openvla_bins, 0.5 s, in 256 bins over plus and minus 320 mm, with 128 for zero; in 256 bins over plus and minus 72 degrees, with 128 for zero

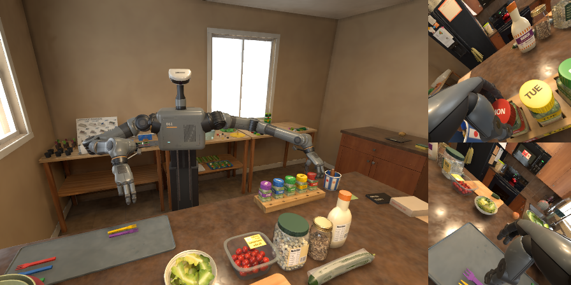R -359 225 880, 0 95 31, 47 28 -84, 70, tips 17 3 124, 27 90 125, 6 90 125, -13 40 67. L 596 196 1248, -2 95 31, -51 -28 81, 49, tips 18 -11 124, 26 -76 125, 6 -77 124, -13 -40 62. Base. Camera 701, 1 -95 -32

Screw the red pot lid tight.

128 128 128 128 128 128 187 128 128 128 128 128 128 128 128 128 128 128 128 127 129 128 126 196 151 89 127 128 128 128 129 128 128 127 128 128 128 126 128 128 128
